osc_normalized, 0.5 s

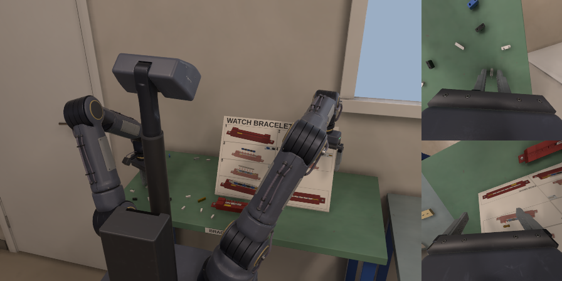R 440 -378 181, 0 0 -100, 26 97 0, 110. L 397 264 18, 0 0 -100, 40 91 0, 23. Base. Camera -766 -379 887, 84 27 -47, 29 -96 -3

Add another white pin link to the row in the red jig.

[0.000, 0.000, 0.000, 0.000, 0.000, 0.000, -1.00, 0.002, -0.004, -0.018, 0.000, 0.000, 0.000, 1.00, 0.000, 0.000, 0.000]
